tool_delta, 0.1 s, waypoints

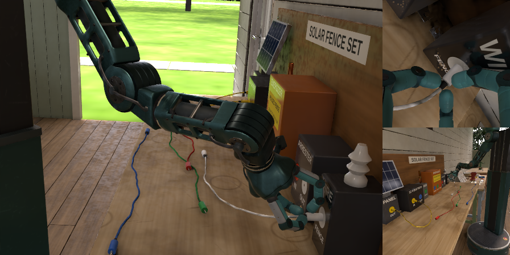R 238 393 678, 69 72 -1, 34 -34 -88, 16, tips 0 -16 137, 14 8 137, -14 8 136. Base. Camera 469, 1 32 95, 100 -5 0

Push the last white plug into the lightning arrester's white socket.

R499500496499501500513t500493500i506504500m494504500 B500500500
